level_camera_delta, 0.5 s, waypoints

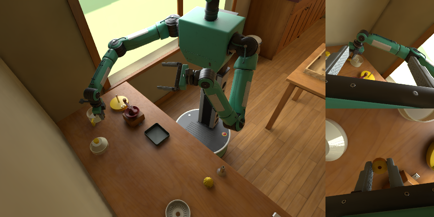R -480 987 813, -1 100 1, -8 -1 100, 26. L -50 606 728, -96 7 27, 22 -41 88, 110. Base. Camera 1126, -6 76 65, 100 8 0

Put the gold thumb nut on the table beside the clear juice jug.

R493570498500542501489 L500500500500500500500 B500500500
